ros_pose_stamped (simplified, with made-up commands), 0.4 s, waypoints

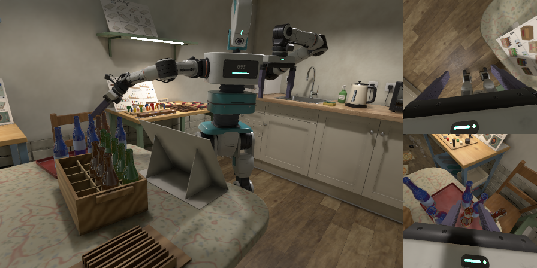R 14 -760 974, -18 -68 -71, -97 26 0, 52. L 439 37 1129, 0 0 -100, 0 -100 0, 128. Base. Camera 1362 -559 1250, -92 27 -28, 27 96 4
right_pose: {position: {x: 0.0141, y: -0.7605, z: 0.9737}, orientation: {x: 0.563, y: -0.733, z: 0.232, w: 0.302}}
right_gripper: {position: 0.0517}
left_pose: {position: {x: 0.4391, y: 0.0371, z: 1.1287}, orientation: {x: 1.000, y: 0.001, z: 0.000, w: 0.001}}
left_gripper: {position: 0.1280}
base: {forward: 0.0000, left: 0.0000, turn_left: 0.000}

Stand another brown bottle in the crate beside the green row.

right_pose: {position: {x: 0.0139, y: -0.7614, z: 0.9329}, orientation: {x: 0.563, y: -0.733, z: 0.232, w: 0.302}}
left_pose: {position: {x: 0.4391, y: 0.0368, z: 1.1287}, orientation: {x: 1.000, y: 0.001, z: 0.000, w: 0.000}}
base: {forward: 0.0001, left: 0.0000, turn_left: 0.000}
